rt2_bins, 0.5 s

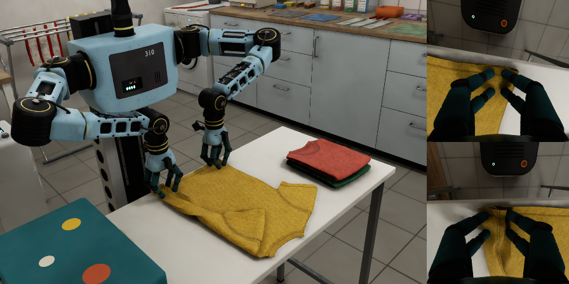R 336 -101 18, 0 2 -100, 0 100 2, 28, tips 18 -22 131, 19 22 131, -19 22 131, -19 -21 131. L 335 109 17, 0 0 -100, -17 99 0, 9, tips 18 13 131, 19 -13 131, -19 -12 131, -19 13 131. Base. Camera 1207 -603 688, -69 55 -47, 65 76 -6

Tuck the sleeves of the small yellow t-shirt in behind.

0 127 121 128 128 128 128 232 128 135 128 128 122 128 128 122 128 128 134 128 128 128 128 128 128 128 234 129 127 128 128 129 127 128 128 128 128 128 128 128 128 128
